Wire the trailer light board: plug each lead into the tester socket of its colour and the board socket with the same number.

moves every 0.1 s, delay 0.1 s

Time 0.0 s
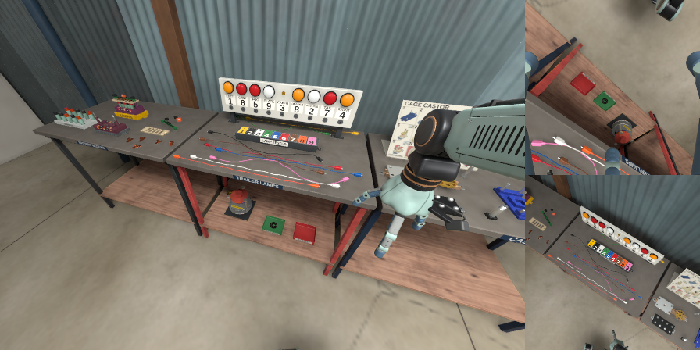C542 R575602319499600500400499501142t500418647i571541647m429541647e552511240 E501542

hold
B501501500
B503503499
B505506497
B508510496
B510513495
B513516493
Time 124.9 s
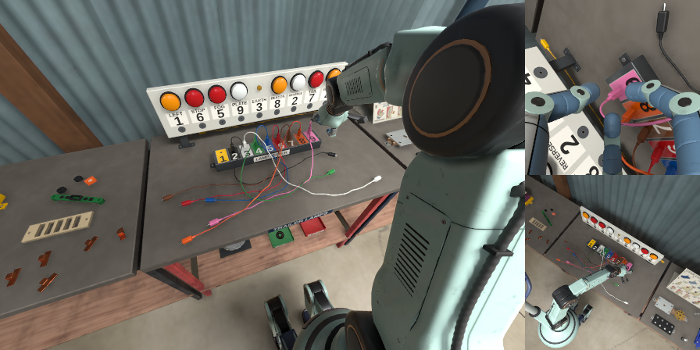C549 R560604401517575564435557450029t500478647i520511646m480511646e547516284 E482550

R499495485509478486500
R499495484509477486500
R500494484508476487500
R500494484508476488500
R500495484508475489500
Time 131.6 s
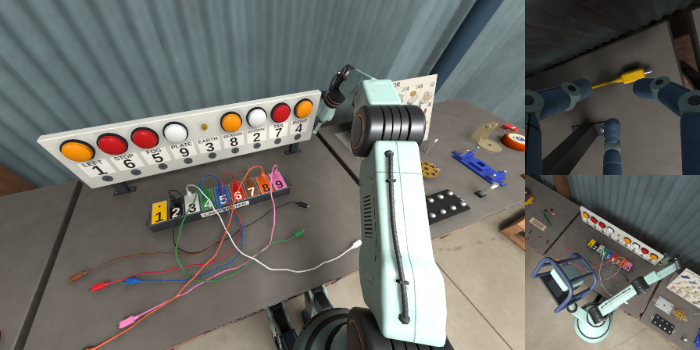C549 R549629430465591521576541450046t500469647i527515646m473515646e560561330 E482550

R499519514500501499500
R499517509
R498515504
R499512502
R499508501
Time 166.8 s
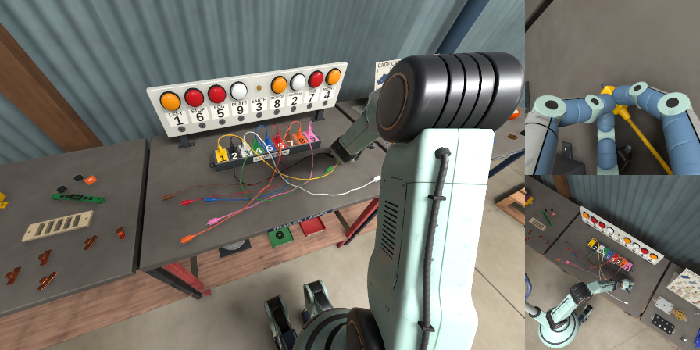C549 R587639403536567565467574442004t500495640i512502643m488498643e554531308 E482550

hold
hold
Rm527495482
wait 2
R498494498501500499500
R496483495502499497500
R491471491502498495500t500508495i474492482
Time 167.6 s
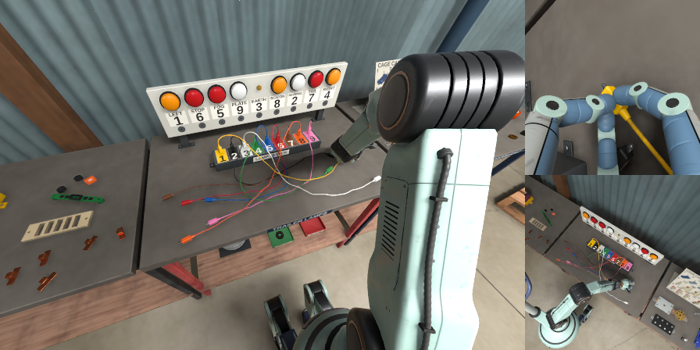C549 R586635401538565567469576443003t500495640i512502643m488499643e553529305 E482550

R484464485502497495500m528495481
R476462479502495494500
R470462474502493493500i473493482
R464465471501492493500
R460469469501491493500
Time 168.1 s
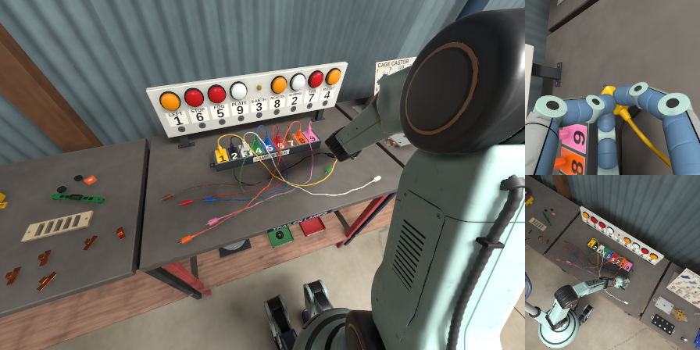C549 R571615388537558573486581443003t500495640i512503643m488499643e547517286 E482550

R457473469500490493500t500509494
R456476470500490494500
R453479472500489495500i474492482
R451482473500487496500
R450484475500486496500
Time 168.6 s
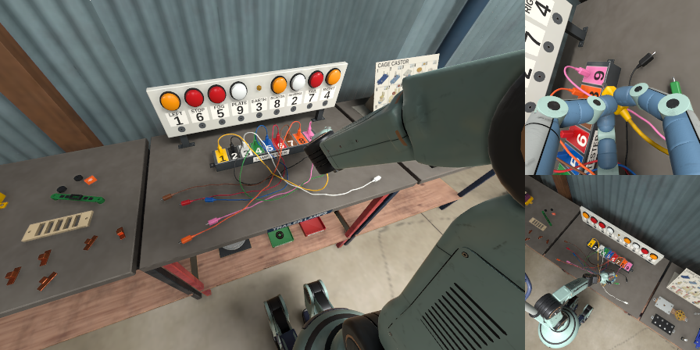C549 R546603372526553580506582443002t500497639i511503643m488499643e546510264 E482550

R448486476500486496500
R446488478500485497500
R444490480500484498500
R444492483499485497500
R443493486499485497500
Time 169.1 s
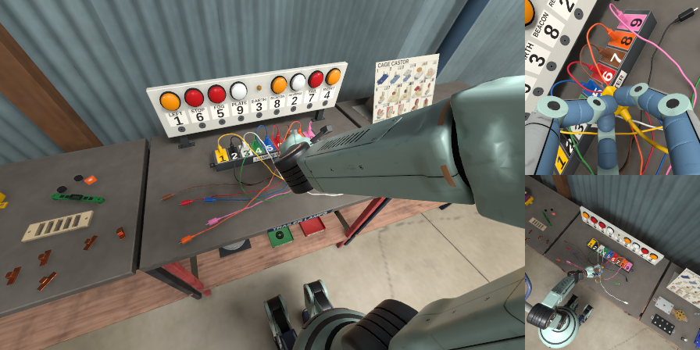C549 R520597362510552585525581447002t500497639i511503643m488499643e552508255 E482550

R441495488499485497500m528496481
R441497491499486497500
R441498495499488496500
R439500497499489495500
R440502501499490495500
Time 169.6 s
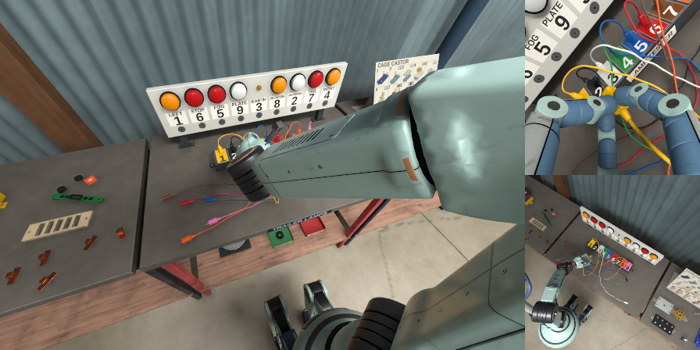C549 R488596357494554584543578454002t500497639i511503643m488499643e547509263 E482550

R440503505500491495500
R441504510500494495500
R442506515500496494500
R445507520501497494500
R447509524501498495500i474491482
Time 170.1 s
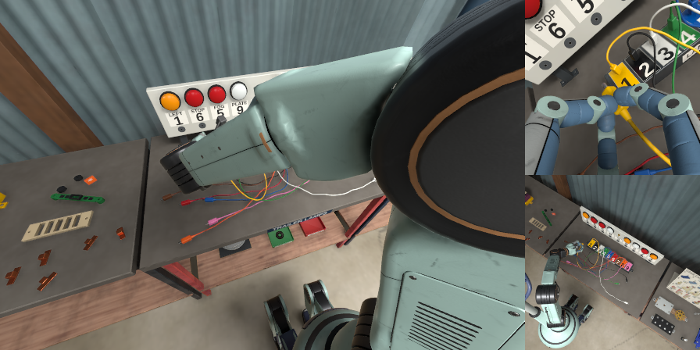C549 R457598363492555583556572458002t500497639i511503643m488499643e526517276 E482550

R450510528501500495500
R453511532501501495500
R456513535501502496500
R461515536501503497500
R467516536501503498500
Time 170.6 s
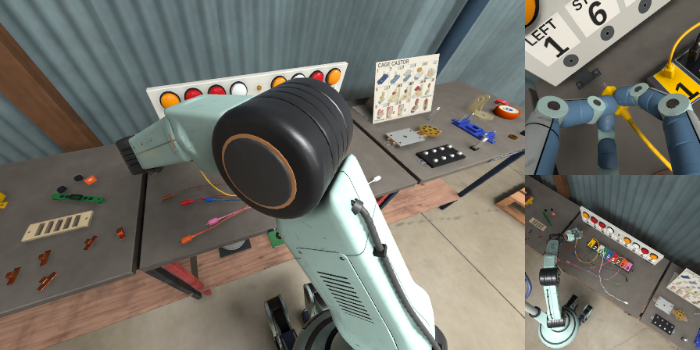C549 R432605379500555584560567456002t500497639i511503643m488499643e501535289 E482550

R473516535501502498500
R481514530
R486514526501501499500
R491512520501501499500m529496481
R494510515t500502499i480495488m523500487
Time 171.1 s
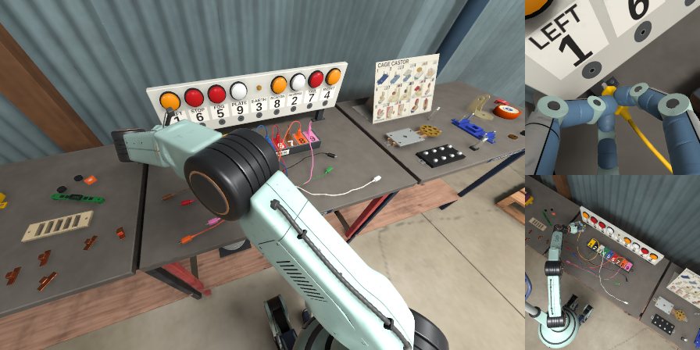C549 R421613394504555584561565455002t500497639i511503643m488499643e489555297 E482550

R498505509t500501500i482496490m521501489
R500501503500500500500
hold
R500500500
hold
